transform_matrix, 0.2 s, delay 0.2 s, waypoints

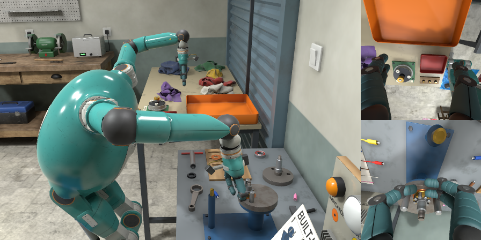R 513 -407 132, 19 -1 -98, -18 98 -5, 13, tips 0 -16 129, 12 14 131, -12 14 131. L 362 499 252, 1 0 -100, 0 -100 0, 126, tips 0 75 145, 12 -74 147, -12 -74 147. Base. Camera 344 -1220 726, 0 92 -38, 100 -1 -2
right matrix: -0.966 -0.180 0.186 0.513 -0.186 0.982 -0.014 -0.407 -0.180 -0.048 -0.982 0.132; gripper: 0.013; thumb: 0.000 -0.016 0.129; index: 0.012 0.014 0.131; middle: -0.012 0.014 0.131
left matrix: 1.000 0.002 0.009 0.362 0.002 -1.000 -0.005 0.499 0.009 0.005 -1.000 0.252; gripper: 0.126; thumb: 0.000 0.075 0.145; index: 0.012 -0.074 0.147; middle: -0.012 -0.074 0.147
base: 0.000 0.000 0.000

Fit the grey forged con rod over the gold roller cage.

right matrix: -0.966 -0.179 0.184 0.510 -0.186 0.982 -0.016 -0.405 -0.178 -0.050 -0.983 0.134; gripper: 0.012; thumb: 0.000 -0.015 0.130
left matrix: 1.000 0.001 0.000 0.362 0.001 -1.000 -0.001 0.499 0.000 0.001 -1.000 0.252
